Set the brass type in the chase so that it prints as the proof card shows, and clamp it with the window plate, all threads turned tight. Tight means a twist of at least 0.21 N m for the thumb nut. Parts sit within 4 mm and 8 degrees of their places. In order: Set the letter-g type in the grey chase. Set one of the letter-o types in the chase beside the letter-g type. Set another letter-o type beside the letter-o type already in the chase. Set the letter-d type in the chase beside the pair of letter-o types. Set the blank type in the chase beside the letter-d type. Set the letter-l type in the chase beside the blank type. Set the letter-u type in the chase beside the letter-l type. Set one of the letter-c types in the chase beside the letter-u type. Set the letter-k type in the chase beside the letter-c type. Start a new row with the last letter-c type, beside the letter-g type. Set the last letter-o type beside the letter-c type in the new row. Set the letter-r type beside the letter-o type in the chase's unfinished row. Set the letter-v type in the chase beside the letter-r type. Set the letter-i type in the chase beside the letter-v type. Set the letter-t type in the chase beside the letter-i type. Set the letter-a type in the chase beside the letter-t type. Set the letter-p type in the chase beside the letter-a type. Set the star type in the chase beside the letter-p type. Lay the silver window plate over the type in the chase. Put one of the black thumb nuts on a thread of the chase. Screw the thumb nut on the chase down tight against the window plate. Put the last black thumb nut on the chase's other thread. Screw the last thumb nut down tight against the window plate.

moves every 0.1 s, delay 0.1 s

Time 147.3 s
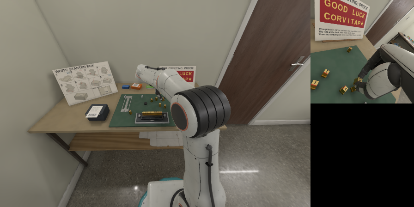C540 R514618407509599507578488561001t521550676i523580677m509564589r486561579l469559572e526535284 E497540

R493499459502471499500
R493499458502470499500
R494500457502469499500
R494501457502469500500
R494501458502469501500
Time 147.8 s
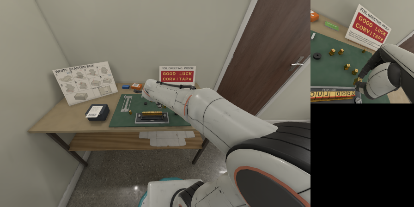C540 R509619385506599516531483593001t521550676i523580677m509564589r486561579l469559572e540531251 E497540

R496503466501474501500
R498506477501483501500
R499511489500491501500
R500514497
R500512500
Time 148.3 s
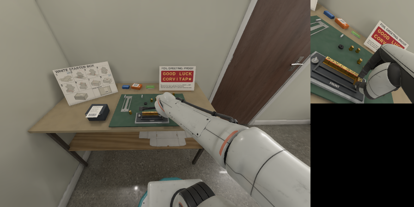C540 R507622374500598520503480598001t521550676i523580677m509564589r486561579l469559572e545534236 E497540

hold
hold
R504500501497500501500
R507501502495500501500
R506502502
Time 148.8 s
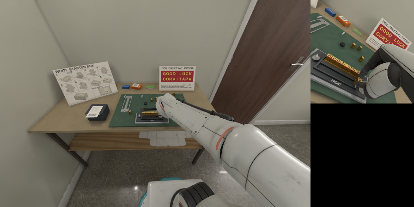C540 R508625374499599515504485599001t521550676i523580677m509564589r486561579l469559572e543533238 E497540

R502503501t502514496
R501502500
R501501499
R501500498
R501500497
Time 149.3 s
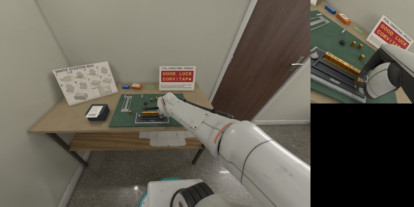C540 R509626374499599514504486599000t521550676i523580677m509564589r486561579l469559572e543533239 E497540

R501501497
R500501499499500499500
R500502502495501497500
R500503504492501496500
R500502504492500495500
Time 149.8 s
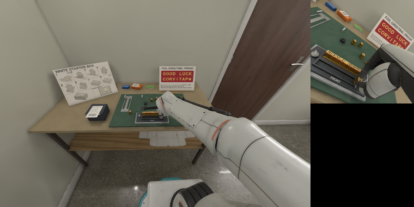C540 R509627374503600508504492600000t521551676i523580677m509564589r486561579l469559572e542532242 E497540

R501501503494500495500
R502500502496500499500
R502501501498500502500
R502500501500500502500
hold
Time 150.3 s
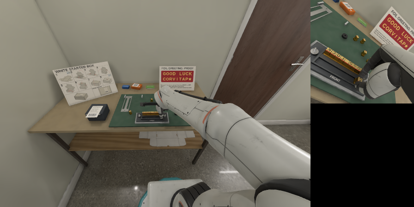C540 R510628375505600502504498600000t521550676i523580677m509564589r486561579l469559572e541531247 E497540

hold
Rt501510497i501491498
Rt500503499i500497499
R501499499t500499500i500501500
Rt500499500
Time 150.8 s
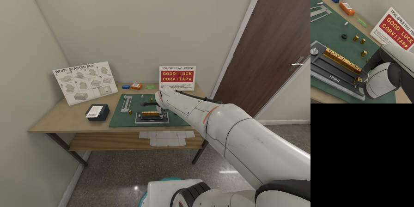C540 R510628375504600502504498600002t521549676i523581678m509564589r486561579l469559572e541531246 E497540

Rt500499500i500502500
Rt500499500
hold
Ri499502500
hold
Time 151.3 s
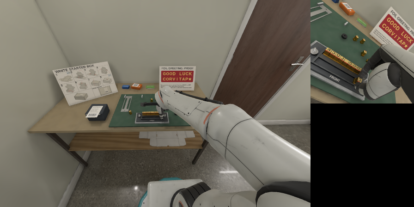C540 R510628375505600502504498600004t521548676i523582677m509564589r486561579l469559572e541531246 E497540

Ri499502500
R501499499i499503500r501500500l499500500
R501497499
R501494499t500497500i499505500
R500489500t500492500i499510500m500498507r499500504l501500504
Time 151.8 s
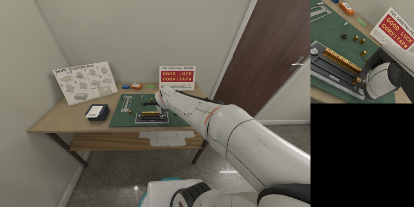C540 R510627375505600502504498600006t521547676i522585677m509564589r487561579l468559572e541531245 E497540

R499485500500499500500t500492500i499510501m500499506r499498505l502497507
R492487502499497500500i499506501m500499511r499497510l502496507
R484492504499494500500m500500506l501498506
R472496508499489501500m500501506r500501505l500500504
R462497511498485501500i500499500m500500503r500500503l500501504
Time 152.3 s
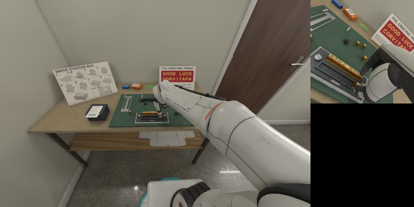C540 R502622377504600502494499600018t521539676i521595678m509562600r486558590l469556581e541531248 E497540

R456498512498483501500m500500503r500500503l501500503
R454499512498482502500m499500503r500499502
R454499513498482502500m499500503r500499502l501499501
R454499513499482502500m500500503
R453499513499482502500m500500502
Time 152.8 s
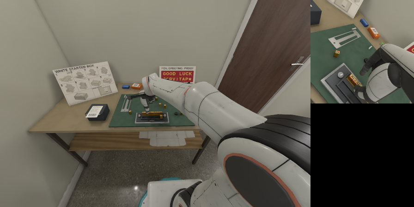C540 R478621384504600498462503592018t521539676i521595678m509562604r486558593l470555584e534530264 E497540

R454500513498482502500
R456503513498483502500
R460506511499485502500
R472509507499489503500
R485510503500494502500
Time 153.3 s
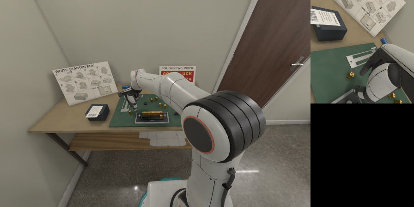C540 R456624390505600496437506577018t521539676i521595678m509562605r486557594l470555584e526534280 E497540

R495506501501498502500
R499501500
hold
R502499499500500501500i500499500
hold
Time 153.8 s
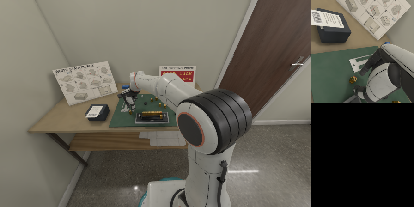C540 R454626390503600496435505576018t521539676i521595678m509562605r486557594l470555584e525534281 E497540

Rm499500500
R500500499
R497503500
R494507500
R494510500i501500500
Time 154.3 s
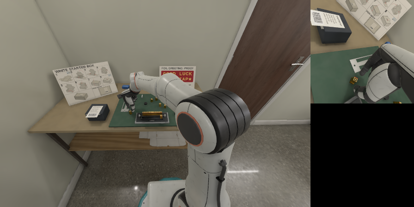C540 R452628390503600496435505576017t521539676i522594678m508562605r486557594l470555584e524534282 E497540

R497512499
R500511499
R501509499t500502501i500497500m499500500
R501504500t500507500i500492500
Rt500512500i501488500
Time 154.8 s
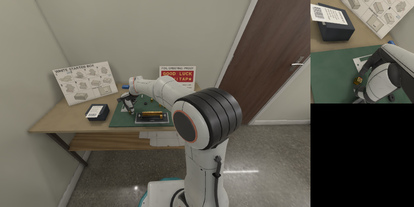C540 R451634390503600496435505576014t521541677i523591679m507562605r486557594l470555584e523535284 E497540

Rt500503499i500496499
Rt501506499i501495498m500500499r500500499l500500499
Rt500501500i500497500m500500501r500499500l500500501
Ri500498501l500500501
Rt500498500i499503500r500500501
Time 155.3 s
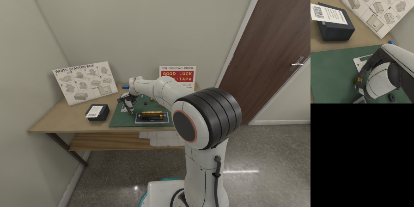C540 R451633390503600496435505576002t521549676i524583678m507562606r486557594l470555585e523535284 E497540

Rt500504499i500497498m500500498r500501499l501501498
Rt501510497i501492497m501499495r500500496l501500496
Rt502516496i502487496m501499495r500500496l501501496
R501498499i501488496m501500495r500500496l501501496
R501495499t501513496m500500495r500500496l501501496
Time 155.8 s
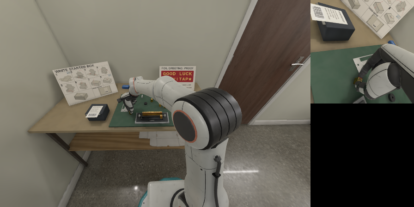C540 R451633390503600496435505576000t521552676i524582677m508561601r486557589l470556581e523535284 E497540

R501485499m501500496r500500496
R501474499m501500496r500501496l500501497
R503469499500504500500m500500496r500501496l500501497
R506472498499510499500i501487496m500500496r499501496l500501497
R509479496499518499500m500500496r499501496l500501497
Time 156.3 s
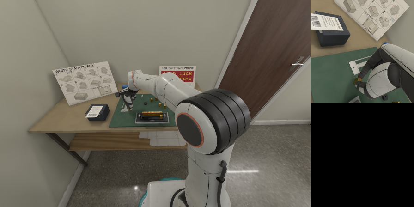C540 R452622390503600496441505580000t521552676i523582677m509562594r486558583l470558575e525534280 E497540

R513487495499525499500m500501496l500501497
R515493495500529499500
R515497495500530499500m500502498r500502499l500501499
R516498495499532499500
R517500494498535499500
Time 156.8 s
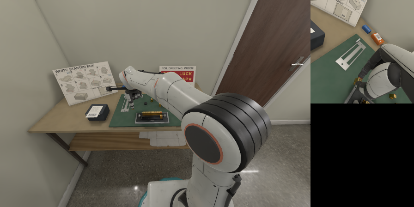C540 R459618387499600493491507599000t521552676i523581677m509564590r486560580l469560573e526532275 E497540

R519500494498537499500m500500499r499502499
R519500494498538498500
R519500494498538498500
R518500494498537499500
R519501494498538499500
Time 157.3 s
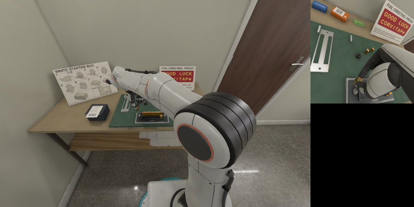C540 R469618384493599493558510581000t521552676i523581677m510564589r485561579l469560572e522534278 E497540

R519501494498538499500
R519501493498538499500
R519500493497537500500
R519500493497537501500
R519501493498537500500
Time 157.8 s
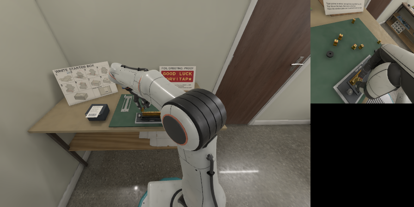C540 R479617381487599498597513523000t521552676i523581677m510564589r485561579l469560572e517537286 E497540

R519501493498538500500
R518501493498538501500
R518501492499538501500
R519501492499538501500
R519500493499537501500
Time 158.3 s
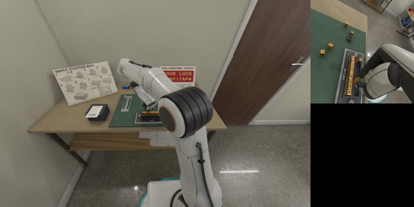C540 R488618378487599508587515453000t521552676i523581677m510564589r485561579l469560572e517540294 E497540

R518501493499537501500
R518501492500538501500
R518500492500538502500
R518500492500537502500
R517501492500536501500
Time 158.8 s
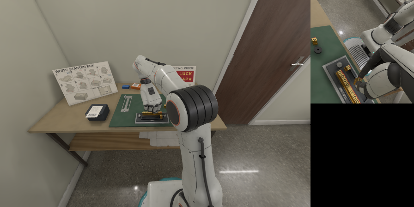C540 R498618375494599516535517408000t521552676i523581677m510564589r485561579l469560572e522540297 E497540

R515503493500532501500
R511506495500524501500
R507510497501515501500t501511497
R504514498
R502514499500501501500
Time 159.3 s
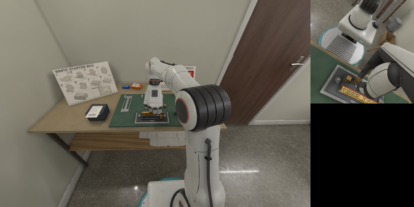C540 R503623373500598518496518402000t520551676i523581677m510564589r485561579l469560572e527539295 E497540

R501507499
hold
hold
hold
R503500501497500499500
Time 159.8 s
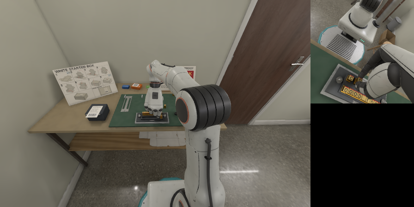C540 R503625373500598518496518402000t520551676i523581677m510564589r485561579l469560572e527539296 E497540

R504501502495501498500
R504503502496501498500
R503503500
R501502499
R500501498
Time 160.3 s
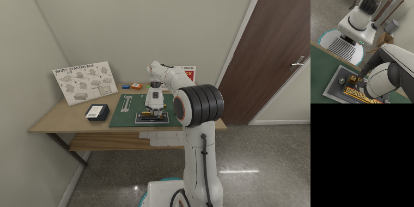C540 R504627374502599512496512401000t520551676i523581677m510564589r485561579l469560572e526541300 E497540

R501500497
R501500497
R501500497
R501500498499500500500
R500501501495500498500
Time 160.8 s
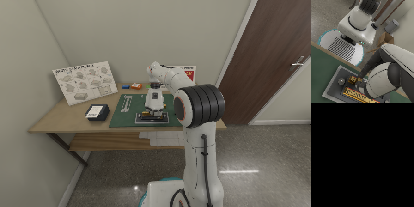C540 R504627373502599512496512401000t520551676i523581677m510564589r485561579l469560572e526541300 E497540

R500502504492501496500
R501502505492501495500
R502501503494500495500
R502501501496500498500
R502501501498500501500
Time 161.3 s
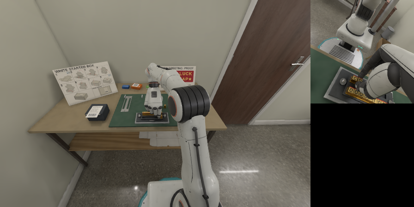C540 R505628374509600500496500400000t520551676i523581677m510564589r485561579l469560572e523547309 E497540

hold
hold
R501500499
hold
R501500499t501509498i502490497
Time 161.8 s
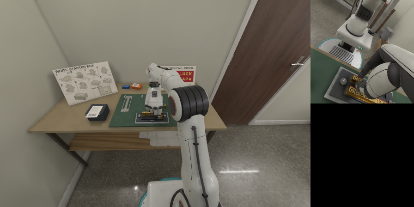C540 R505629375508600499496500400000t520551676i523581677m510564589r485561579l469560572e523547309 E497540

Rt501503499i501497499
R501499499t500499500i500501500
R501499498t500498500
R501498497t500497500i499501500
R501496498
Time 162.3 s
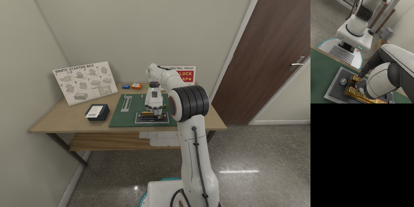C540 R505629374508600499496500400003t520549676i523583678m510564589r485561579l469560572e523547309 E497540

R501494499t500498500i499502500
R500490498502500501500t501492500i499508500m500498504r500498503l501498503
R501487498505500500500t501491500i499509500m500499506r501496505l500498504
R502487499507498500500i499508500m499499511r500497509l501497508
R504490503507494500500m499499509r500499506l500499505
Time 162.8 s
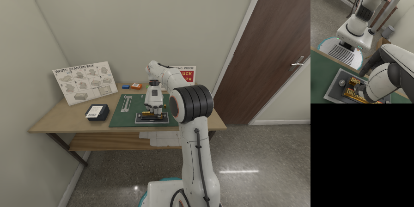C540 R505624374507600506497506400016t521540676i521592678m509562595r486557585l469557577e524544304 E497540

R510492515505485501500m499501506r500500504l500500504
R516494527503476501500t501499501m500500503r500500503l501500502
R520497536501469501500m500500503r500500503l501500502
R522499541500465500500m500500503r500500503l501500502
R524499543500464500500m500500503r500500503l500500502
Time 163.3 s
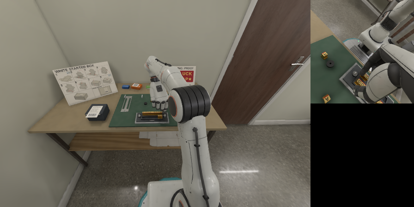C540 R513621390499599512542511410018t521538677i521595678m509561603r486557591l469557582e523548310 E497540

R524499543499463499500
R524499544500463499500m500500502l501499501
R523499544500463499500l501499501
R523498545500463499500
R523498545501463498500
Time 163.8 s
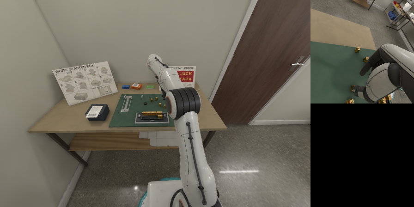C540 R525621413492600504590509458018t521539677i521595678m509561605r486557593l470556584e522555318 E497540

R523499545501462498500
R522498545501463499500
R523498546502463499500
R522499544503463498500
R520502540504466496500i501499500m499501500
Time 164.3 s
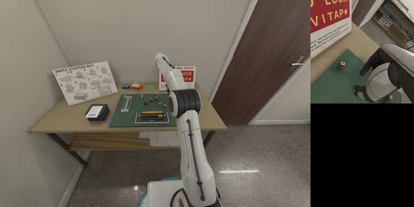C540 R537622438494600496596507527018t521539677i521595678m509561605r486557594l470556584e527559323 E497540

R516505535505471494500
R510509523506480493500
R504510511507490492500
R501506503507496495500
R500502500504499498500
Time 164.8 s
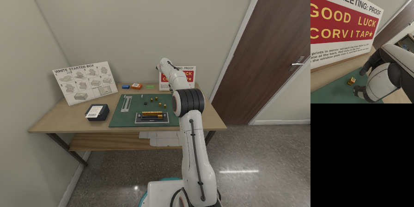C540 R543626449506600502582494557018t521539677i522594678m508562605r486557594l470556584e529556321 E497540

hold
hold
hold
hold
R500504502500501500500
R500509504500502500500
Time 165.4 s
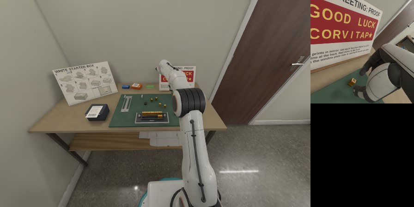C540 R543626449506600504582493556018t521539677i522594678m508562605r486557594l470556584e528557321 E497540

R500513504500502500500
R500512502
R500511501
R500509500
R501505499
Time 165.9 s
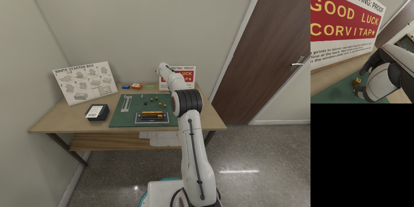C540 R543632451506600503584493554018t521539677i522594678m508562605r486557594l470556584e528559323 E497540

hold
Rm499500500
Rt500504500i500498500
R500499499t500509500i501492500
Rt500513500i501489500
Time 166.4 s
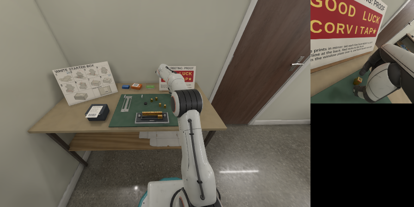C540 R543634451506600504584493554016t521541677i523593678m508562605r486557594l470556584e528559323 E497540

Rt500511500i502488500
Rt500504499i501496499
Rt500509497i501492497m500500497r500500497l500500497
Rt501514495i501487495m500500495r500500496l501500496
Rt501515495i501487496r500500496l501501496
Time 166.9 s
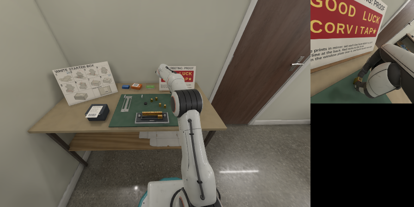C540 R543634451506600504584493554000t521552676i525582678m507562603r486557592l470556583e528559323 E497540

Rt502514496m501500496r500500496l501501496
R501497499m501500496r500500496
R501494499m501500496r500501496l501501497
R500484499i500487496m501500496r500501496l500501497
R500475498m501500496r500501496l500501497
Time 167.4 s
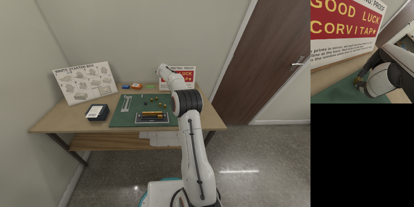C540 R543632451506600503584493554000t521553676i524582678m509562597r486558586l470557577e528559323 E497540

R497469492500498500500t503513496m500500496r500501496l500501497
R493471485500495500500m500500496r499501497l500501497
R486478474501491499500m500501496r499501497
R481487463501488499500
R477493456501486499500m500501498r500502499
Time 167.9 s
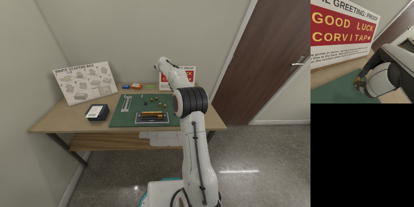C540 R538619443507600505578491563000t521552676i523582678m509563591r486559580l469559573e528546309 E497540

R475497453501484499500
R474500453501484499500
R475500453501484500500
R475500452500484500500
R475500452500483500500
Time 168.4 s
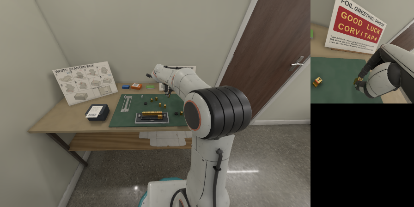C540 R524618418507599511555487582000t521552676i523582678m509564589r486560580l469559573e531533280 E497540

R475500453501483500500
R476499453501484500500
R475499453500484500500t501513495i502487495r499501499
R475500453500483500500
R476501454500483501500
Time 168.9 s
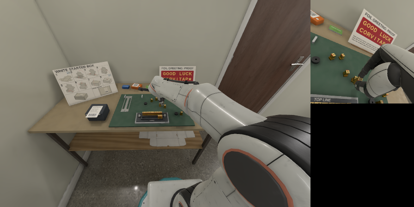C540 R510618393505599516526483595000t521552676i523582678m509564589r486561580l469559573e539530253 E497540

R477501456500484501500
R481503465500488501500
R487506477499492501500
R493511488499495501500
R498514496
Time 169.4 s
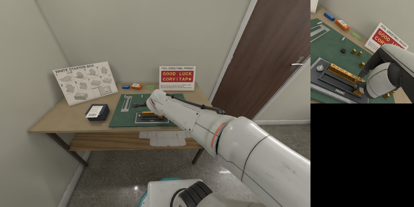C540 R499620374501598519504481598000t521552676i523581677m509564589r485561580l469559572e546533240 E497540

R500511500
hold
hold
hold
R504502501500499501500
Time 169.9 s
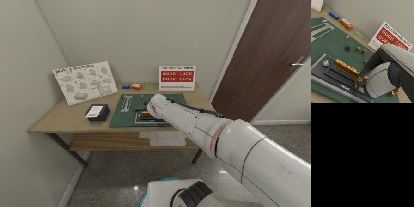C540 R499624374500598518503482598000t521552676i523581677m509564589r485561580l469559572e546533241 E497540

R507505501500498502500
R506505500
R503503499
R501502500
R501502500
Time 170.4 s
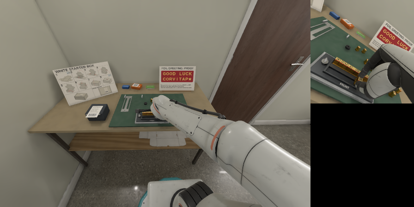C540 R501626374498598518502482598000t521552676i523581677m509564589r485561580l469559572e545533240 E497540

R501501498
R501500497
R501500498500499500500
R500501499499499499500
R500502502496500498500
